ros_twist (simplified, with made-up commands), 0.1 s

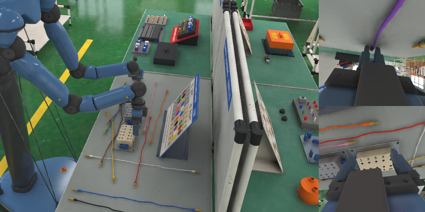R 600 -94 88, 0 0 -100, 0 -100 0, 94. L 508 517 19, 6 71 -71, -100 8 0, 16. Base. Camera 800 -1505 1189, -6 83 -56, 99 11 6

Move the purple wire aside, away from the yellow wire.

right_twist: {linear: {x: 0.000, y: 0.000, z: 0.000}, angular: {x: 0.00, y: 0.00, z: 0.00}}
right_gripper: {position: 0.094}
left_twist: {linear: {x: 0.002, y: 0.001, z: 0.017}, angular: {x: 0.00, y: 0.00, z: 0.00}}
left_gripper: {position: 0.024}
cmd_vel: {linear: {x: 0.000, y: 0.000}, angular: {z: 0.00}}
